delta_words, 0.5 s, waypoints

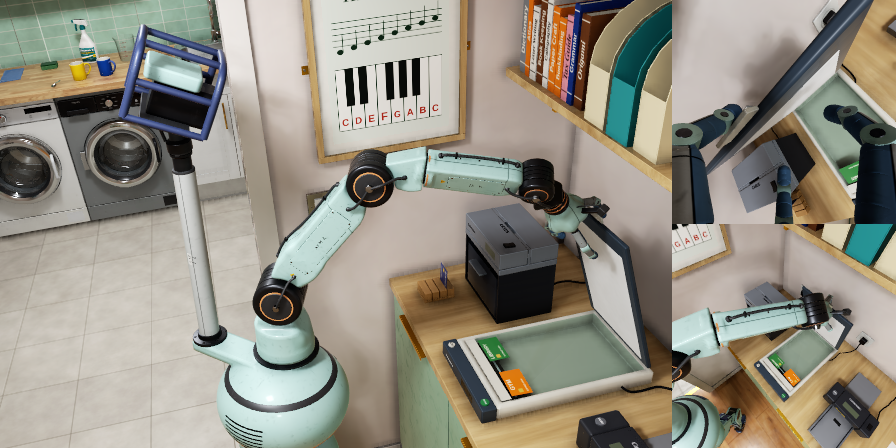R 510 893 1364, 57 76 31, -68 65 -35, 101, tips 0 -60 146, 50 29 147, -50 29 147. Camera 1303, -4 51 86, 100 8 0

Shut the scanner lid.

R left 115 down 42 near 29 tipnear 8 tipleft 15 close 2t500503500i499500500m500500500
